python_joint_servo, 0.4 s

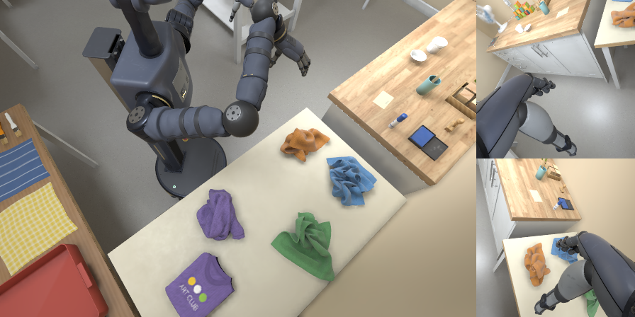R joints 114 9 -78 91 -103 99 -100, 506 57 1219, 0 0 -100, 100 0 0, 96, tips 15 -12 123, 21 106 124, 4 106 125, -13 107 122, -28 104 102. L joints -24 65 70 137 87 -103 24, 316 413 1116, 0 0 -100, -100 0 0, 96, tips 15 12 123, 21 -106 124, 4 -106 125, -13 -107 122, -28 -104 102. Torso joints 698. Base. Camera 391 -578 1839, -3 38 -92, 99 11 2
right.servo_j([1.981, 0.156, -1.370, 1.589, -1.802, 1.735, -1.751])
right.gripper.move(0.096)
right.move_thumb(0.015, -0.012, 0.123)
right.move_index(0.021, 0.106, 0.124)
right.move_middle(0.004, 0.106, 0.125)
right.move_ring(-0.013, 0.107, 0.122)
right.move_little(-0.028, 0.104, 0.102)
left.servo_j([-0.422, 1.138, 1.228, 2.393, 1.519, -1.801, 0.420])
left.gripper.move(0.096)
left.move_thumb(0.015, 0.012, 0.123)
left.move_index(0.021, -0.106, 0.124)
left.move_middle(0.004, -0.106, 0.125)
left.move_ring(-0.013, -0.107, 0.122)
left.move_little(-0.028, -0.104, 0.102)
torso.move(0.698)
base.move(0.000, 0.000, 0.000)

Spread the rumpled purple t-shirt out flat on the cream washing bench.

right.servo_j([1.982, 0.156, -1.369, 1.591, -1.802, 1.736, -1.749])
left.servo_j([-0.421, 1.140, 1.228, 2.394, 1.520, -1.801, 0.422])
base.move(0.000, 0.000, -0.254)
